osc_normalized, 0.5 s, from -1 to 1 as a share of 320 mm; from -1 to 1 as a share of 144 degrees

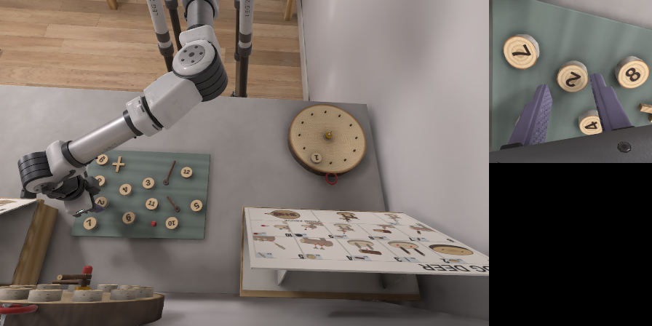R 768 -284 832, -1 0 -100, -93 -38 1, 41. Base. Camera 970 70 1558, -38 7 -92, 5 100 5

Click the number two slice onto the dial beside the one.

[-0.008, 0.000, -0.072, 0.000, 0.000, 0.000, 0.26, 0.000, 0.000, 0.000]
